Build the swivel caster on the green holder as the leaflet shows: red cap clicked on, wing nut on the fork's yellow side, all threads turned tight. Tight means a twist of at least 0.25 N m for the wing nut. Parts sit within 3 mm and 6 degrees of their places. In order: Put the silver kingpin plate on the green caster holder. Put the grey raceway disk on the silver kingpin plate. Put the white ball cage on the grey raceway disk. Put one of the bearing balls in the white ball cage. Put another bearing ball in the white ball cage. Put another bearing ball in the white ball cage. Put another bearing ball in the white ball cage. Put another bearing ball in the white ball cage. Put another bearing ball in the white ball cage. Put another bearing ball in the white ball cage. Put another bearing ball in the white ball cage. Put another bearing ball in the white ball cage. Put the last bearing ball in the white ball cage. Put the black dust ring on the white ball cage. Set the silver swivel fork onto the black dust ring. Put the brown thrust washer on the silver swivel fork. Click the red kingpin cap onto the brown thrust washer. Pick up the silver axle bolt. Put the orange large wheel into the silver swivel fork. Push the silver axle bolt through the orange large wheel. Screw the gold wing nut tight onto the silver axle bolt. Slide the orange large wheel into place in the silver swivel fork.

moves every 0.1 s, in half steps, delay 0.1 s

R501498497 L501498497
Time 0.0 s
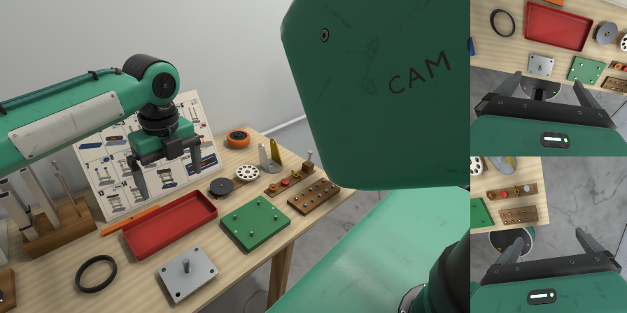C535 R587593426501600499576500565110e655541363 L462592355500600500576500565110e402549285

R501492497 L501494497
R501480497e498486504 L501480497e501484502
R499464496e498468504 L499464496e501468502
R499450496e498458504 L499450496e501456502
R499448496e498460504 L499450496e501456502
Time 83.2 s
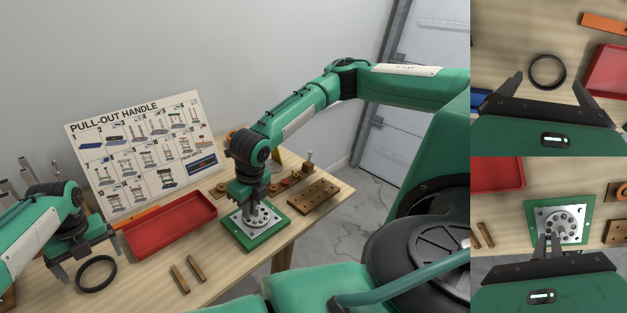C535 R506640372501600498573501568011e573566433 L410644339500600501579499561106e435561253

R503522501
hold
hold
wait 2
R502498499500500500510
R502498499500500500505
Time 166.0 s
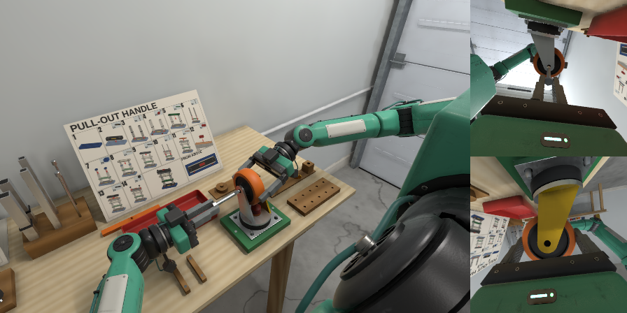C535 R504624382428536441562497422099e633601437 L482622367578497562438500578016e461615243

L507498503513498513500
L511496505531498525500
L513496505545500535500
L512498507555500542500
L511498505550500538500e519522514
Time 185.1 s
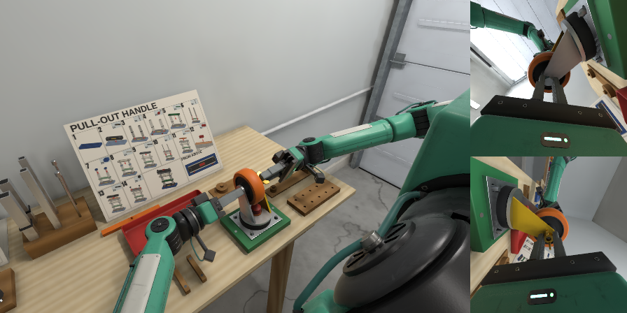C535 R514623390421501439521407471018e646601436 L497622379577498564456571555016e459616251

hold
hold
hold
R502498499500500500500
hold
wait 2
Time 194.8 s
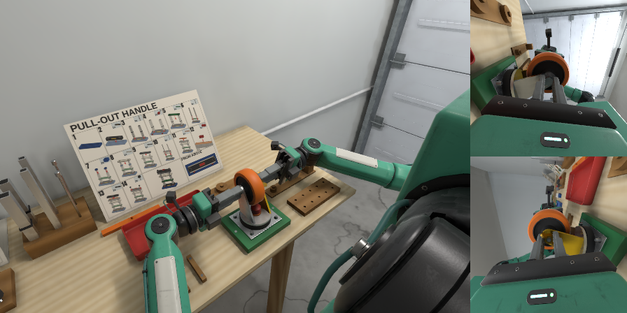C535 R512623389421501439486597520018e643637400 L497622379579500561515403480016e484638259

hold
R502498499492500496500
R502498499461500471500
R502498499426500441500
R502498499407500427500
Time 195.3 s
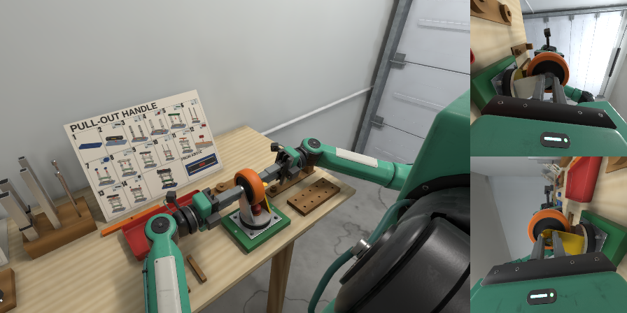C535 R512623389421501439495600509017e643636401 L497622379579500561515403480016e484637259

R503496498403500425500e509470542
R502496496403500425500
R502494499407500427500
R502494499427498443500
R503494498448498458500
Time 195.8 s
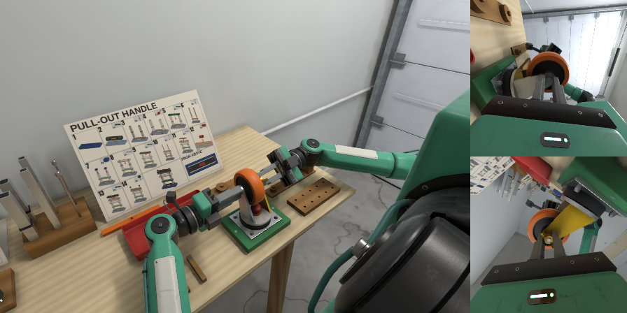C535 R512623389421501439552555434017e646629411 L497622379579499561515403480016e484638259

R503494498456500467500
R503494498457500469500
R502494499457500469500
R502494499458498470500
R502494499458498470500e499482520
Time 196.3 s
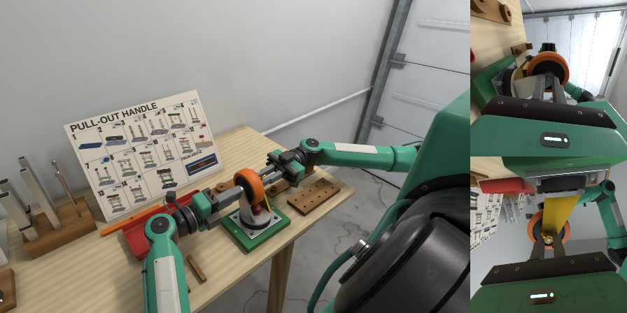C535 R512623389421501439561499421017e647624417 L497622379579500561515403480016e483637258

R503494498458500470500
R503494498468500478500
R503494498477500484500
R502494499485500488500
R502494499486500490500
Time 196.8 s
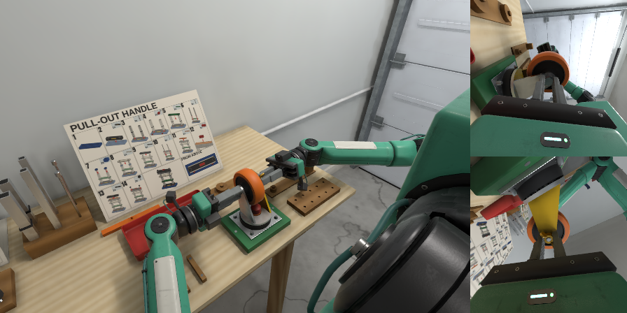C535 R512623389421501439557464426018e647621420 L497622379579500561515403480016e483637259

R502494499484500491500
R502494499483500490500
R502494499483500490500
R502496499483500490500
R502496499483500490500
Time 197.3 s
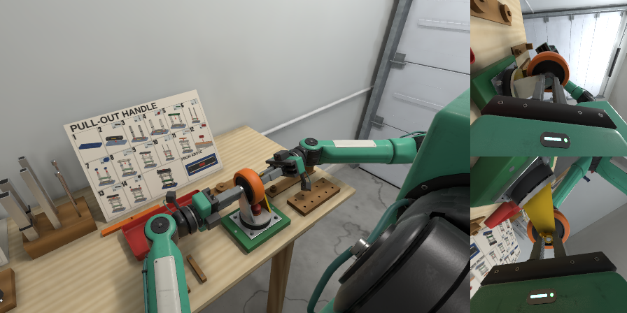C535 R512623389421501439554452431018e647619422 L497622379579500561515403480016e484637259

R502494499483500490500 L503498498
R502494499483500490500
R502498499502500503500 L502498499500500500500
hold
hold
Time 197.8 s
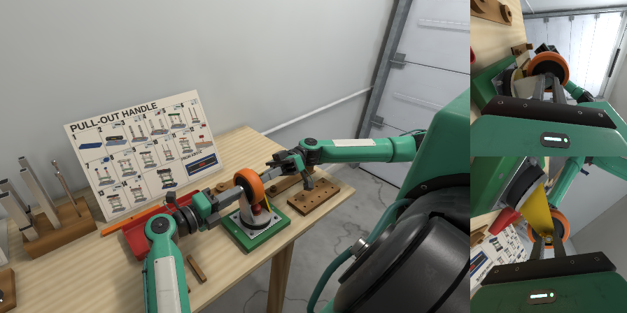C535 R512623389421501438551443435018e647619422 L497622379579500561515403480016e484637258

R501498497500500500500
hold
hold
hold
R502498499500500500533 L502498499500500500514
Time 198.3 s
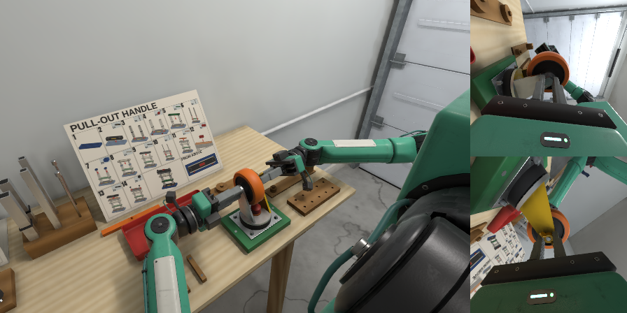C535 R512623389421501439551445434018e647619422 L497622379579500561515403481016e483637259

hold
hold
hold
R504500499 L499498496
R517498510 L487498487
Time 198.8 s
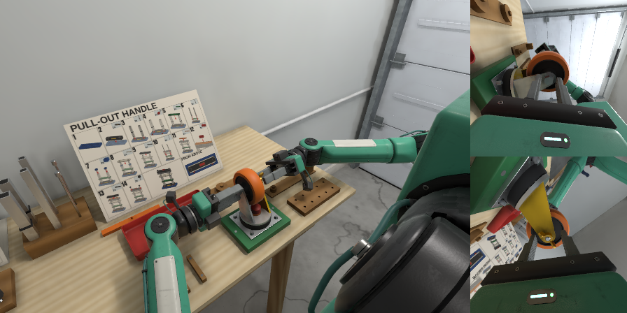C535 R512623389421500439551445434051e647619422 L497622379579500561515403481030e483637259

R535498522 L475496478
R551494533 L473488477
R562488538 L480476482
R574474537 L489456488
R582462532 L497440495
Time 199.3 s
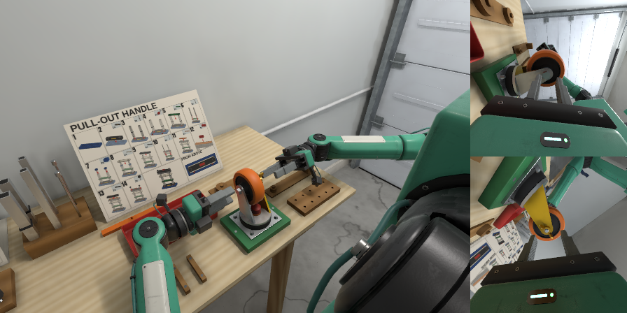C535 R522622395421501439551445434051e656616422 L492620375579500561515403481030e481636256

R588456530 L503440501498500504500
R587456528 L504454502493498507503
R566464523 L507472503487498513500
R546476515e537486487 L509486506483498518503
R522488507 L511496509479496522500
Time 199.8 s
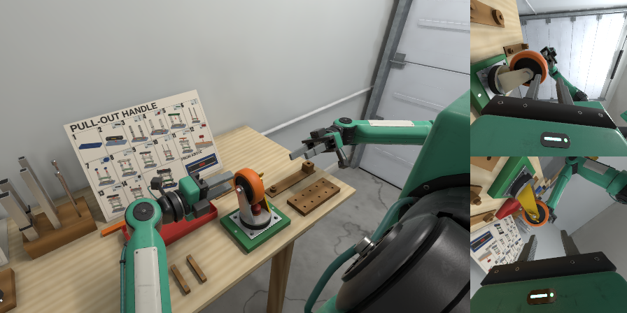C535 R543611404421501439551445434051e678604421 L492607375578510562522403488034e472629256

R507496500 L511500509475494524500
L513500508475496527500
L513502508475496527504
L513500508475494527500
L512500507473494528500
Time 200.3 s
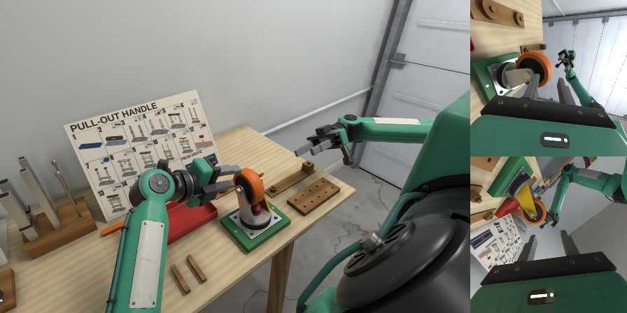C535 R545610404421501438551445434051e678604420 L495608378571537560541409508038e462621259

L511500505472496526500
L509500506474496525505
L509498506475496527500
L511498505473496528500
L511498505473496528500
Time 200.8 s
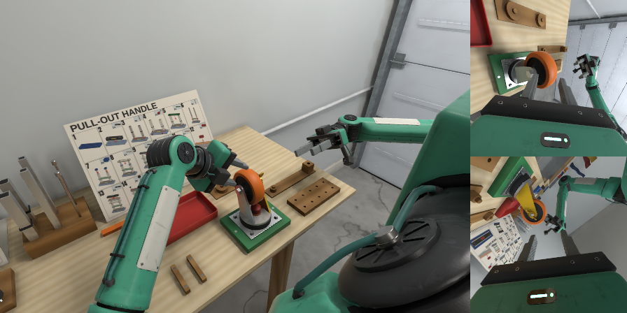C535 R545610404421501438551445434051e678604420 L497608380556567550560426531043e453611270

L508498504475494527504
L508496504475494527500
L508496504473496528500
L508494504473496528500
L509494503474496525504
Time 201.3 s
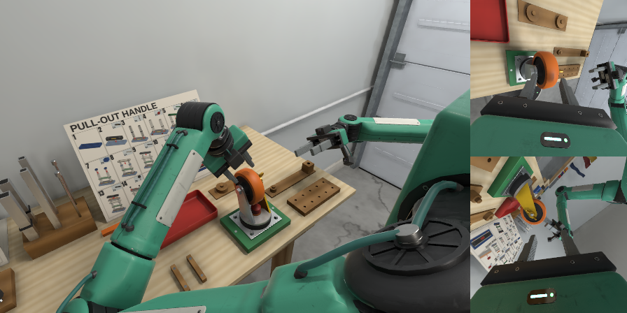C535 R545610404421501438551445434051e678604420 L500608382532590531574456550047e449600293

L509494503472496526500e494448574
L507494503473496528500e491430572
L506492501475494527500e494428567
L506492501478494525503e497430560
L506494501482496520500e501444548
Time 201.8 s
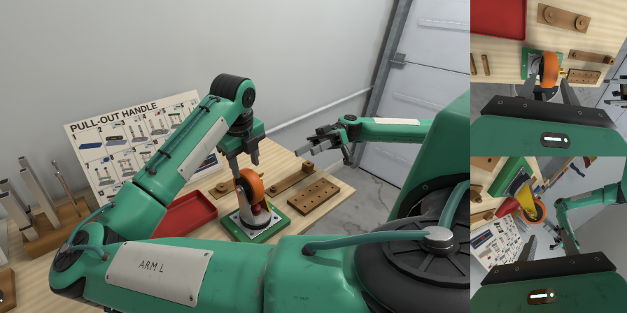C535 R545610404421501438551445434051e678604420 L502607384510599510578486560051e447587308

L503496501487498513500e504460534
hold
L501498497498500501500
L499498496
hold
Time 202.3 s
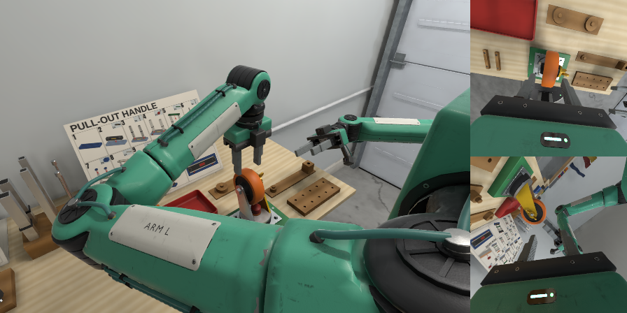C535 R545610404421501438551445434051e678604420 L502606384500600500578500563054e448579315

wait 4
L499500496
hold
hold
hold
L501514497e495490496
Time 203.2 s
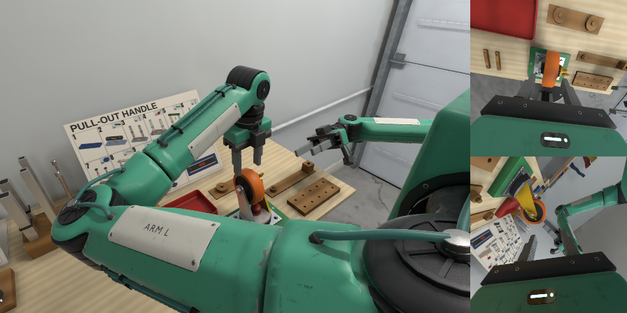C535 R545610404421501438551445434051e678604420 L502606384500600500578500563054e448579315

L502530496499500498500e490480492
L502534496e486474490
L501530497e491478494
L501518497e495486496
hold
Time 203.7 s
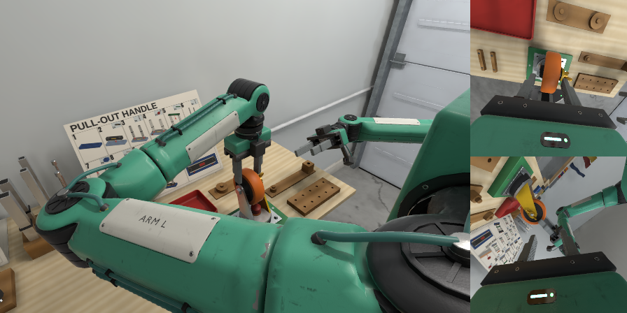C535 R545610404421501438551445434051e678604420 L503614384501600500578500563054e445574313

hold
hold
L499498498500500500460
L499498498500500500460
L501498497500500500460
L501500497500500500468
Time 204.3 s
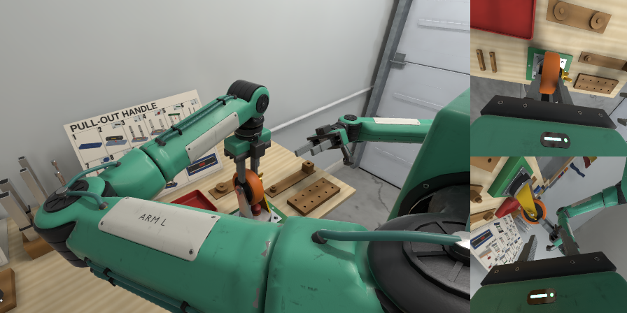C535 R545610404421501438551445434051e678604420 L503614384501600500578500563032e445573313

hold
hold
L501498497502504499500
L502498499502512499500
L503500501500520500500
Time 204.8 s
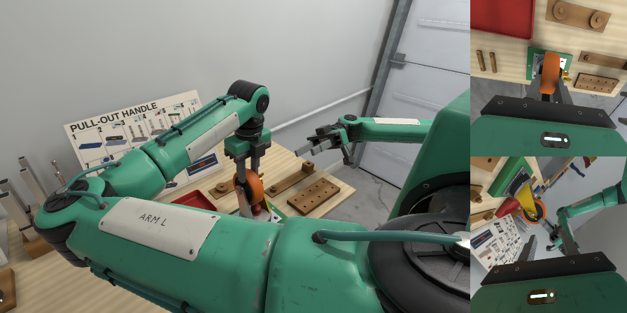C535 R545610404421501438551445434051e678604420 L503614384501600500580499560032e445573313

L507500503500530500500
L508500502500536500500
L508500502502540499500
L510500500502540499500
L510500500500540500500
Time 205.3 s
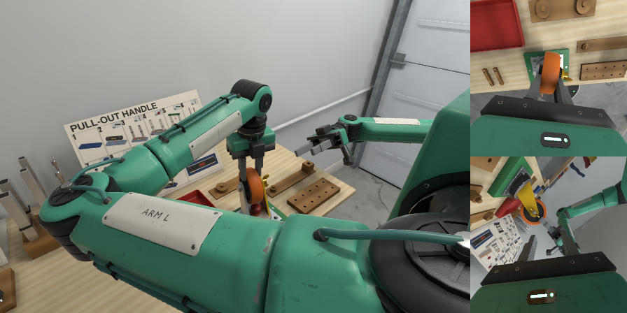C535 R545610404421501438551445434051e678604420 L505614385501600500595499531032e446573315

L512500499500540500500
L511500498500540500500
L511500498502540499500
L511500498502538499500
L509500496500538500500
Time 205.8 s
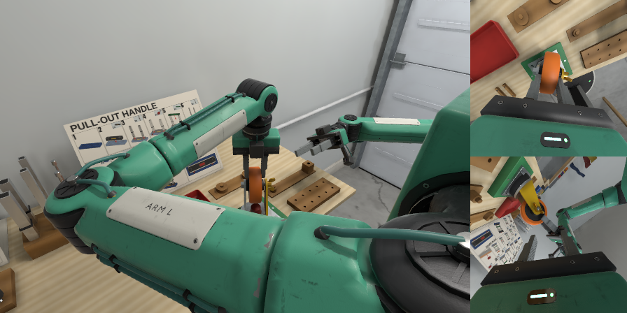C535 R545610404421501438551445434051e678604420 L507614386500600500600500498032e447572317

L511500495500540500500
L510500493499540498500
L510500493499540498500e502492506
L509500492500540500500
L510500490500540500500
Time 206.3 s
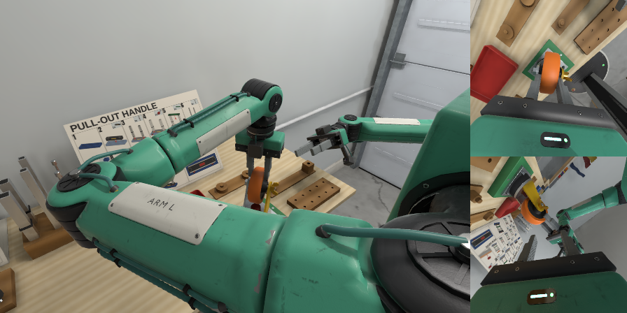C535 R545610404421501438551445434051e678604420 L510614385500600500593500463032e447571318

L510500490500538500500
L509500489497538499500
L507500488497538499500
L507500488499538498500
L505500489500534500500
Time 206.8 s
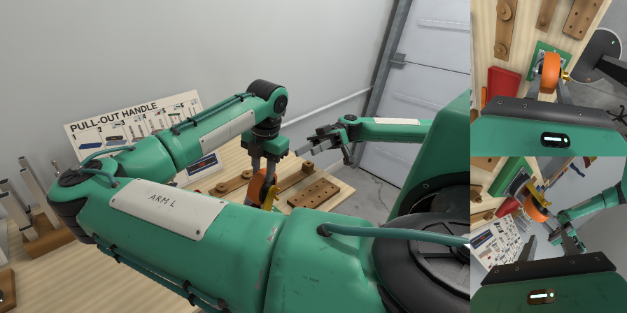C535 R545610404421501438551445434051e678604420 L512614384500600500573500432032e447569319

L503500491498524501500
L503500493498514501500
hold
hold
hold
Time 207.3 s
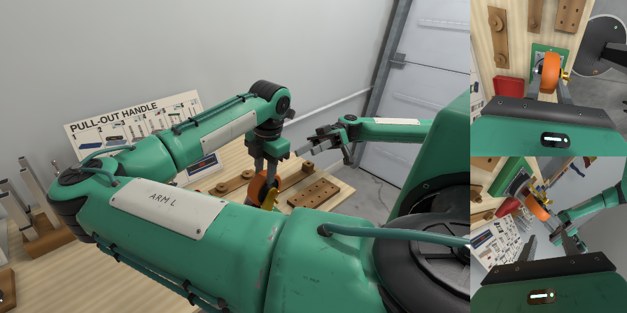C535 R545610404421501438551445434051e678604420 L513614383500600500561500421032e447569319

hold
hold
L499500496500500500522
hold
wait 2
L499488498
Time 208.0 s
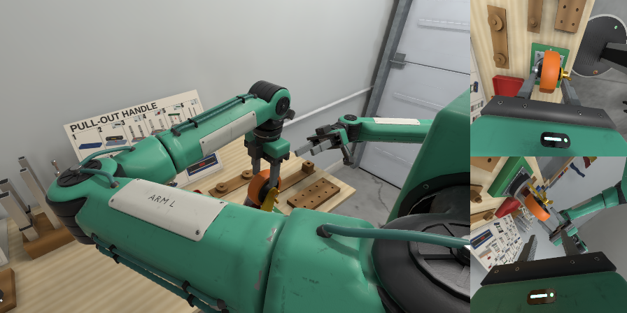C535 R545610404421501438551445434051e678604420 L513614383500600500561500421054e447569319

L499474498
L499458496
L496446491
L489442481
L481446472
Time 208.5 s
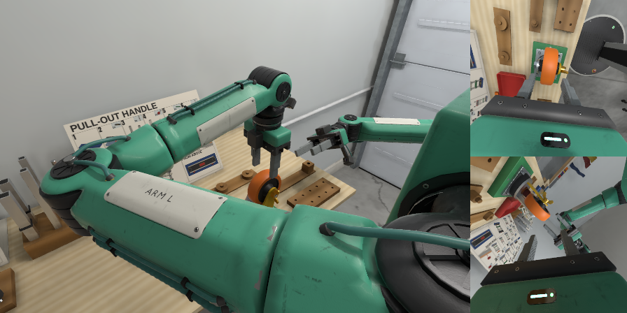C535 R545610404421501438551445434051e678604420 L513605382500600500562500421054e447565319

L475452459e474454462
L466454450e470440448
L469458451e476448451
L476468461e483476461
L487482477e490490478
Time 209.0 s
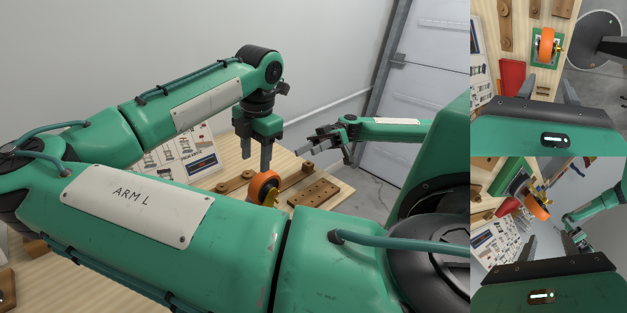C535 R545610404421501438551445434051e678604420 L505592371500600501562500421054e440552307

L493494490497500499500e497500492
R500496500
L501498497
hold
hold
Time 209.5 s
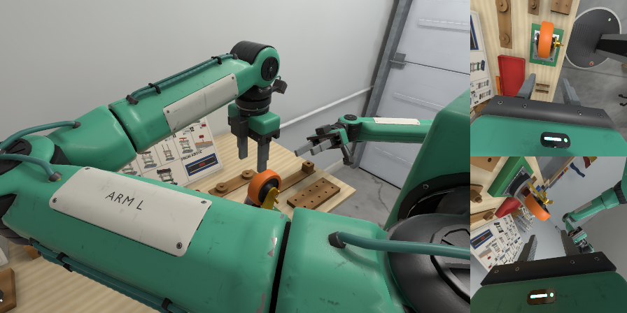C535 R545610404421501438551445434051e678604420 L504591370500600499562499421054e439552306

hold
hold
hold
hold
hold
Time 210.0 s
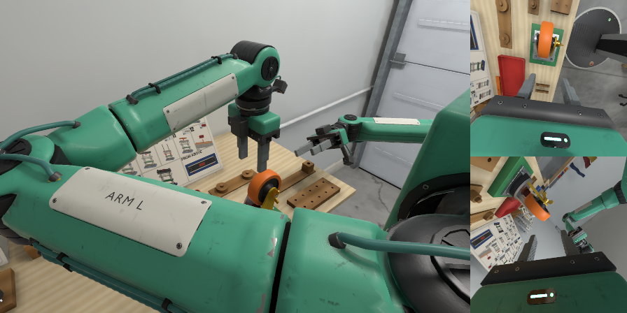C535 R545610404421501438551445434051e678604420 L504591370500600499562499421054e439552306

hold
hold
hold
hold
hold
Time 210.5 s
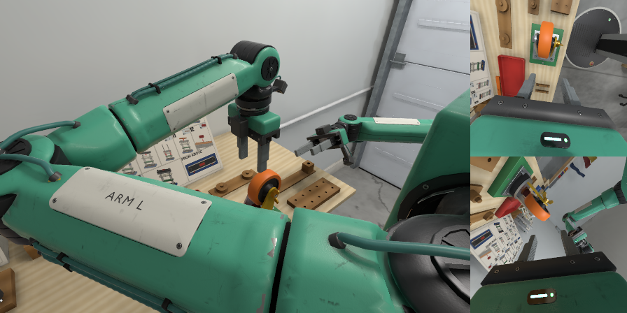C535 R545610404421501438551445434051e678604420 L504591370500600499562499421054e439552306

done
